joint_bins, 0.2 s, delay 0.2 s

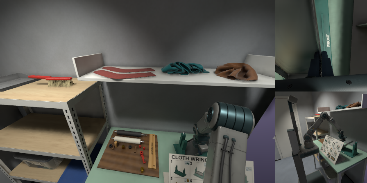R joints 23 38 2 107 -26 32 -96, 530 -230 109, 3 -23 -97, -99 -11 0, 3. Torso joints 612. Base. Camera 15 161 806, 90 10 -42, 11 -99 0

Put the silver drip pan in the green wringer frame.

129 130 128 127 128 127 127 0 128 128 128 128
